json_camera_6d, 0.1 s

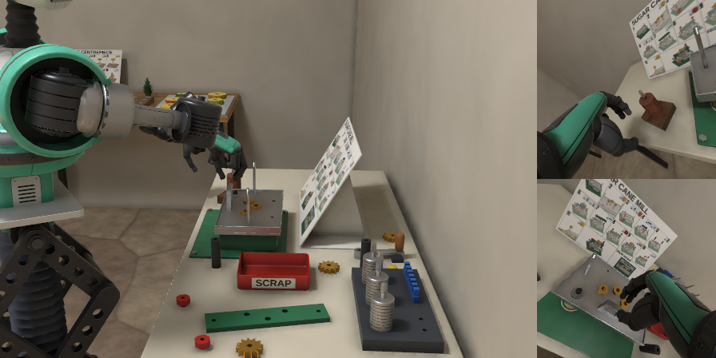R -108 -12 1620, 1 94 35, 100 0 -3, 19, tips 15 30 124, 23 64 125, 6 64 125, -10 40 66, -22 39 59. L -208 -48 1878, 26 86 44, -82 44 -38, 43, tips 15 -17 125, 24 -76 125, 7 -76 125, -10 -40 66, -21 -39 60. Base. Camera 692, 0 -95 -33
{"right": {"position": [-0.108, -0.012, 1.620], "rotation": [0.024, -0.345, 0.938, 1.000, -0.004, -0.028], "gripper": 0.019, "thumb": [0.015, 0.030, 0.124], "index": [0.023, 0.064, 0.125], "middle": [0.006, 0.064, 0.125], "ring": [-0.010, 0.040, 0.066], "little": [-0.022, 0.039, 0.059]}, "left": {"position": [-0.208, -0.048, 1.878], "rotation": [0.517, 0.268, -0.813, -0.817, 0.437, -0.375], "gripper": 0.043, "thumb": [0.015, -0.017, 0.125], "index": [0.024, -0.076, 0.125], "middle": [0.007, -0.076, 0.125], "ring": [-0.010, -0.040, 0.066], "little": [-0.021, -0.039, 0.060]}, "base": [0.000, 0.000, 0.000]}

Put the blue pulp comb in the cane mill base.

{"right": {"position": [-0.091, -0.006, 1.605], "rotation": [0.025, -0.345, 0.938, 1.000, -0.005, -0.028], "gripper": 0.023, "thumb": [0.015, 0.027, 0.124], "index": [0.023, 0.067, 0.125], "middle": [0.006, 0.067, 0.125], "ring": [-0.010, 0.040, 0.066], "little": [-0.021, 0.040, 0.060]}, "left": {"position": [-0.208, -0.048, 1.877], "rotation": [0.517, 0.268, -0.813, -0.817, 0.438, -0.375], "gripper": 0.044, "thumb": [0.015, -0.017, 0.125], "index": [0.024, -0.076, 0.125], "middle": [0.007, -0.076, 0.125], "ring": [-0.010, -0.040, 0.067], "little": [-0.021, -0.039, 0.060]}, "base": [0.000, 0.000, 0.000]}
